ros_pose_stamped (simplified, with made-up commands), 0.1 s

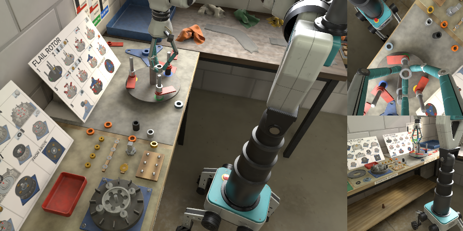R 476 -22 999, 0 1 -100, 94 34 0, 21, tips 0 -16 198, 16 9 199, -14 8 199. Base. Camera 112 736 1624, 24 -64 -73, -91 -41 5
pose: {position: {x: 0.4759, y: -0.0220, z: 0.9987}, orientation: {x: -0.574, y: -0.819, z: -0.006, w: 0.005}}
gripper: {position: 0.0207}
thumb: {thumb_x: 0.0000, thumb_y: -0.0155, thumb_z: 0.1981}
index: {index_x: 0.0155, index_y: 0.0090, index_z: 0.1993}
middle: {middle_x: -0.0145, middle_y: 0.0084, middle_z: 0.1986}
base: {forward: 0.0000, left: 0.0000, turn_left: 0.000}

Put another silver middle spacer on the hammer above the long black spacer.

pose: {position: {x: 0.4907, y: -0.0941, z: 1.0026}, orientation: {x: -0.574, y: -0.819, z: -0.002, w: 0.005}}
gripper: {position: 0.0061}
thumb: {thumb_x: 0.0000, thumb_y: -0.0020, thumb_z: 0.1936}
index: {index_x: -0.0065, index_y: -0.0037, index_z: 0.1905}
middle: {middle_x: 0.0053, middle_y: -0.0009, middle_z: 0.1907}
base: {forward: -0.0001, left: 0.0000, turn_left: 0.000}
